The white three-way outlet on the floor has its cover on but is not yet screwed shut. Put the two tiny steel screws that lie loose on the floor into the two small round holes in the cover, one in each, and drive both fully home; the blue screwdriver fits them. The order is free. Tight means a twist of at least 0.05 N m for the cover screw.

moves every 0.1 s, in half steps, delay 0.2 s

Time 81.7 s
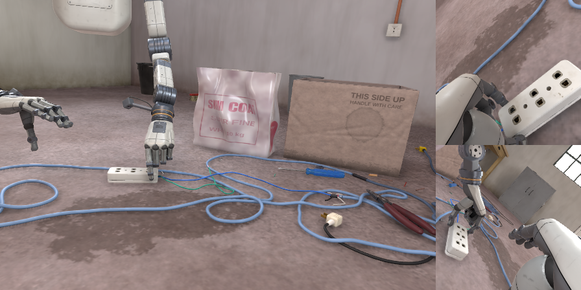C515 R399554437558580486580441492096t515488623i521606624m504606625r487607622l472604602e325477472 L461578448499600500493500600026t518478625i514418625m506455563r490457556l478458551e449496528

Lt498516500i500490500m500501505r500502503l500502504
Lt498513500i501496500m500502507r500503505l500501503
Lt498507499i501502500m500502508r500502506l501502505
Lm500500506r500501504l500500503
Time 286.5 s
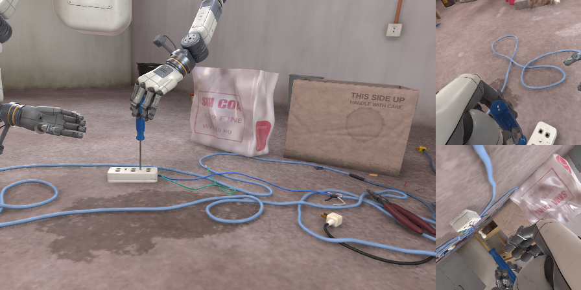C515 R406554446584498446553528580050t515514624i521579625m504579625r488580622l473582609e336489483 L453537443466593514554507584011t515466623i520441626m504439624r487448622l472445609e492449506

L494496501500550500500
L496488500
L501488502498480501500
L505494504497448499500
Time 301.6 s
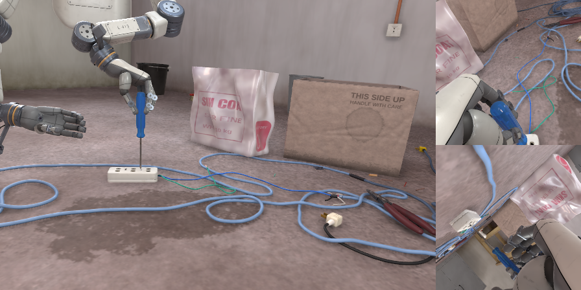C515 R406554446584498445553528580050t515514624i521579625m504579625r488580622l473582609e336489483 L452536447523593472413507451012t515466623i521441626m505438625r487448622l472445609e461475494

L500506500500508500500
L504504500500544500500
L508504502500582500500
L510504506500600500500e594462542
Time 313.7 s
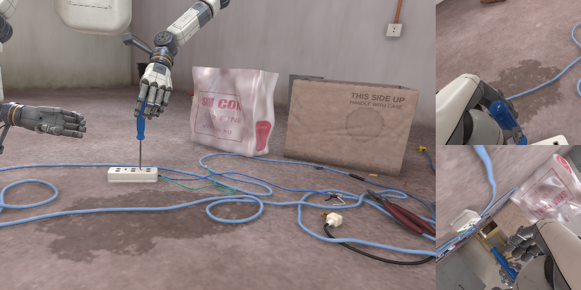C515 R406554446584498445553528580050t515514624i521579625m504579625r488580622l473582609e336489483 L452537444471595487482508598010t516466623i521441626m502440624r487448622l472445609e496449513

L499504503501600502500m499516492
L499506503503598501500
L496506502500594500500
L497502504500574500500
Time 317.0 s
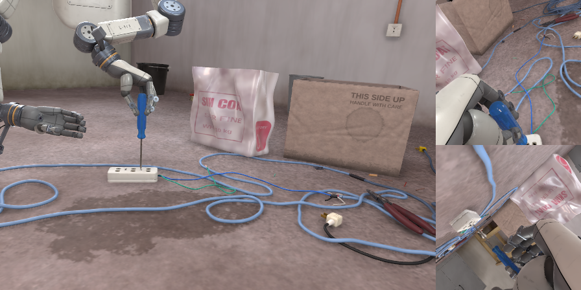C515 R406554446584498446553528580050t515514624i521579625m504579625r488580622l473582609e336489483 L453536446521595475411508456010t515466623i522442626m503439624r487448622l472445609e462474493

L504504500500582500500
L504504503501602502500
L504504503501604502500e588454543
L504506503501606502500
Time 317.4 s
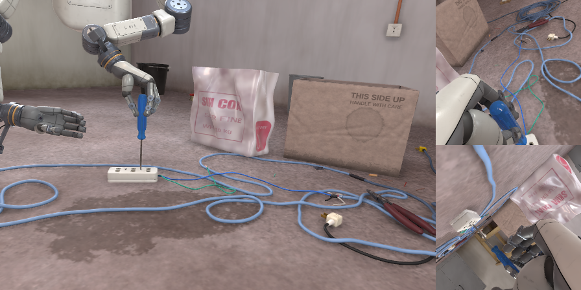C515 R406554446584498445553528580050t515514624i521579625m504579625r488580622l473582609e336489483 L453537445513594470401509486010t515466623i522442626m503439624r487448622l472445609e470471496

L503506501500606500500e576440552
L501504502502606499500
L501504502502606499500
L500506500501604502500e539446533
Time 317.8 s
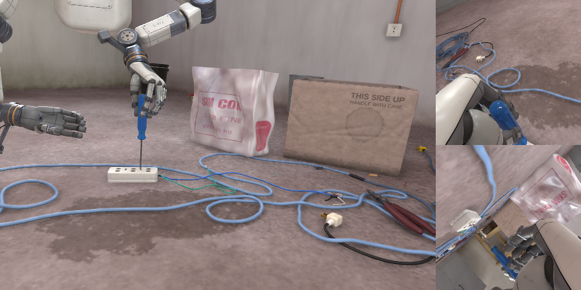C515 R406554446584498445553528580050t515514624i521579625m504579625r488580622l473582609e336488483 L453537445488594469419509558010t515466623i522442626m503440624r487448622l472445609e488460506

L500506500501602502500
L500504500500600500500
L503504501500600500500
L502506499500602500500
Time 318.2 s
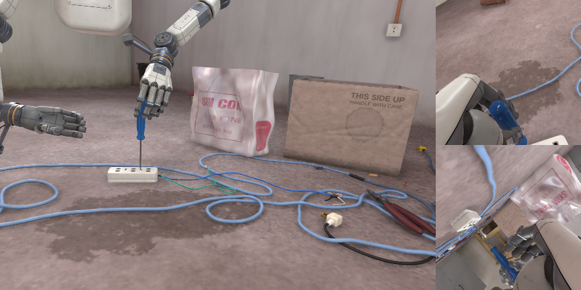C515 R406554446584497445553528580050t515514624i521579625m504579625r488580622l473582609e336489483 L452537445470595487482508598010t515466623i522442626m503440624r487448622l472445609e496449513

L500506500500600500500
L498504501500594500500
L498504501500588500500
L498504501500574500500
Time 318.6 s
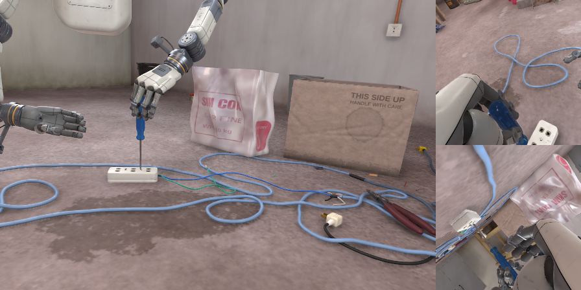C515 R406554446584498446553528580050t515514624i521579625m504579625r488580622l473582609e336489483 L452537445469595510552508585010t516466623i522442626m503440624r487448622l472445609e493449507

L498496501500544500500t500471487m502515493
L499490503500508500500
L501488502500466500500
L504494503499434498500
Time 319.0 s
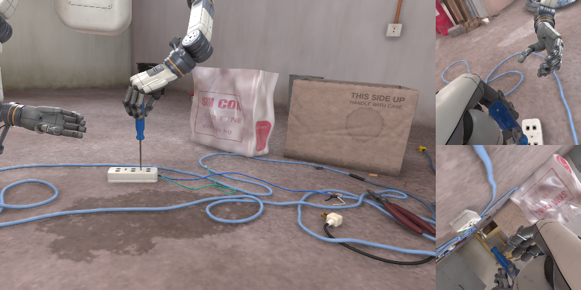C515 R406554446584498446553528580050t515514624i521579625m504579625r488580622l473582609e336489483 L452537446478595524587508549010t515466623i522442626m503439624r487448622l472445609e482454495

L503496505499416498500
L502496504498410501500
L501498502498406501500
L499498503500406500500
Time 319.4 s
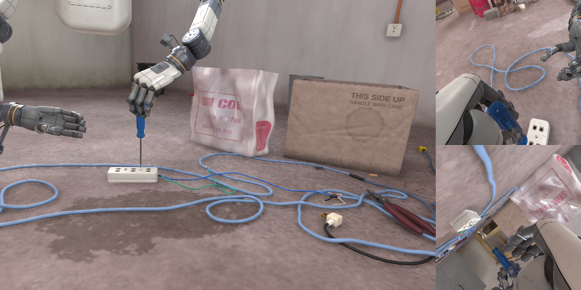C515 R406554446584498445553528580050t515514624i521579625m504579625r488580622l473582609e336489483 L452535446471595513561508579010t514466623i522442626m503439624r487448622l472445609e493449506

L499496503498404501500e507502517
L502500504499404498500e497532515
L503504505502402499500
L500502504502402499500
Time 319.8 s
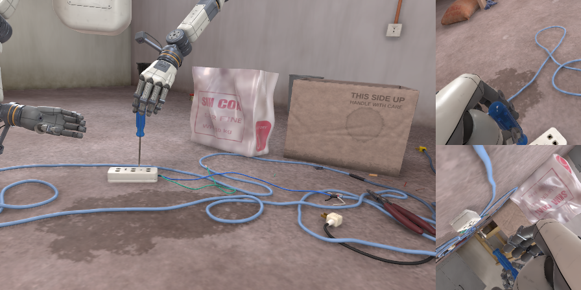C515 R406554446584497446553528580050t515514624i521579625m504579625r488580622l473582609e336489483 L452534445469594490495509599010t514466623i522442626m503439624r487448622l472445609e497446513

L499502503501398497500e452556451
L500500500501398497500
L499500498499396498500
L497502499501396497500e417558445
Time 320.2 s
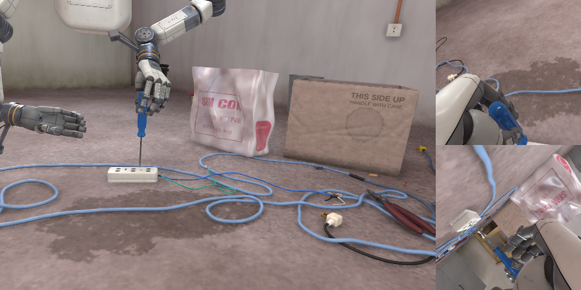C515 R406554446584498446553528580050t515514624i521579625m504579625r488580622l473582609e336488483 L453535446484595473429508570010t514466623i522442626m503439624r487448622l472445609e491457509

L496502497501398497500
L497500495499398498500e409540454
L498502496499406498500
L497502499500444500500
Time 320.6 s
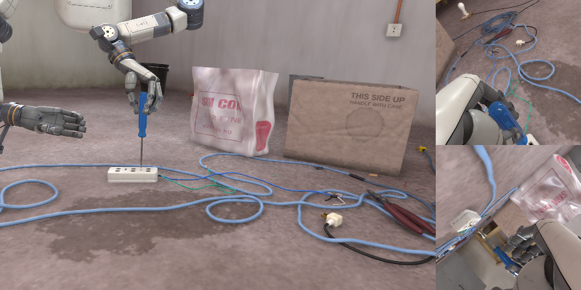C515 R406554446584498446553528580050t515514624i521579625m504579625r488580622l473582609e336489483 L453535446508595469400508500010t514466623i522443626m503439624r487448622l472445609e474469498

L498500501500482500500t503471487i498518492
hold
hold
L501500497i500517493
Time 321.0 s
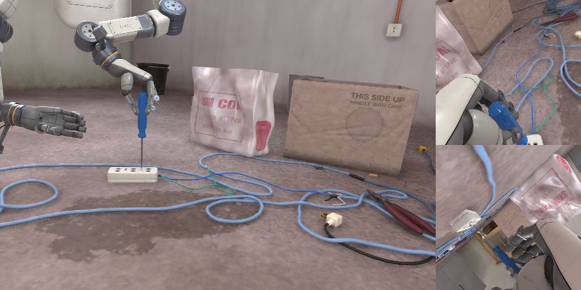C515 R406554446584498446553528580050t515514624i521579625m504579625r488580622l473582609e336488483 L453536446521595476410508456010t514466623i521443626m503439624r487448622l472445609e463473494

L497502499
L496502500
hold
L500504500i497518492
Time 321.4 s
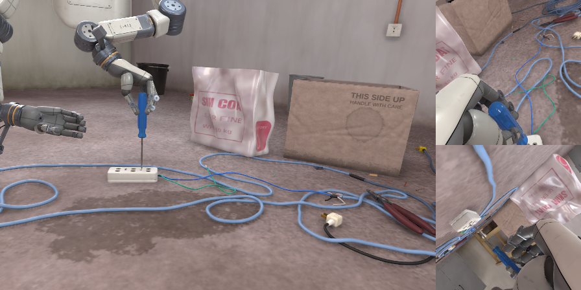C515 R406554446584498446553528580050t515514624i521579625m504579625r488580622l473582609e336488483 L453536446521595475410508457010t514466623i522443626m503439624r487448622l472445609e463473493

L500506500
L500508500500506500500i499517492
L502506499500542500500t504471487i501515494
L505506502500582500500e572476527
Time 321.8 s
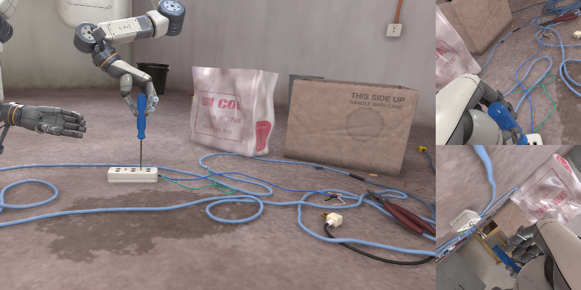C515 R406554446584498446553528580050t515514624i521579625m504579625r488580622l473582609e336488483 L453537446521595475410508457011t514466623i518442626m503439624r487448622l472445609e462474494

L506504503500600500500i499517493
L505504504503604501500
L502504504503606501500e585444547
L503504501501604502500
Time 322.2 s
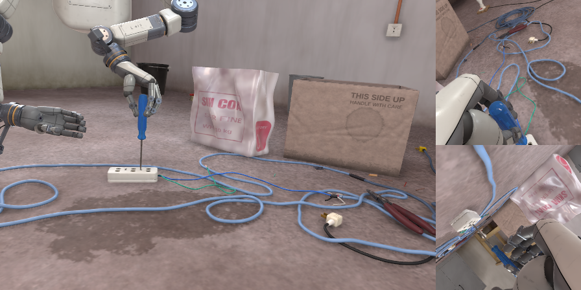C515 R406554446584498445553528580050t515514624i521579625m504579625r488580622l473582609e336489483 L453537446507594468401509505011t516466623i520442626m503439624r487448622l472445609e475469499

L503506501501606502500e567438552
L502504499500606500500
L500504500500604500500
L502504499500602500500e521458518
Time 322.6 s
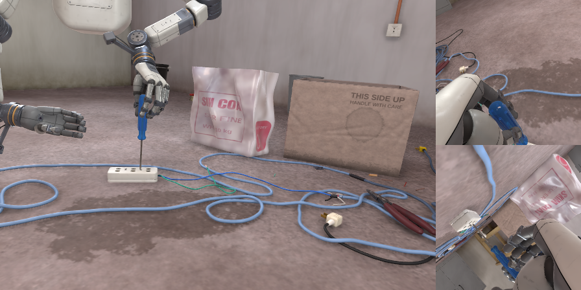C515 R406554446584497446553528580050t515514624i521579625m504579625r488580622l473582609e335489483 L453537445483595473432509573010t516466623i521442626m503439624r487448622l472445609e491457509

L502504499500598500500t500472487
L502504499500596500500
L500504500500598500500
L499506498502598499500
